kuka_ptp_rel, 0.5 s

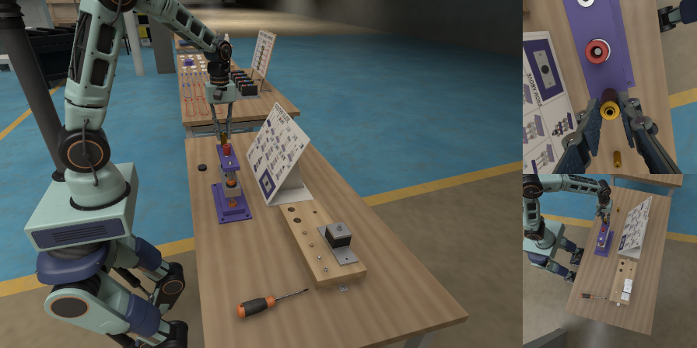R joints -15 18 21 108 -7 56 128, 404 241 259, 0 0 -100, -100 -3 0, 23. Torso joints 359. Base. Camera 278 -740 699, 22 82 -53, 96 -26 0

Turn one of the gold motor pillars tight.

PTP_REL {A1 1.08, A2 0.04, A3 1.26, A4 0.02, A5 -0.41, A6 0.09, A7 -6.66}
GRIP(33.2)
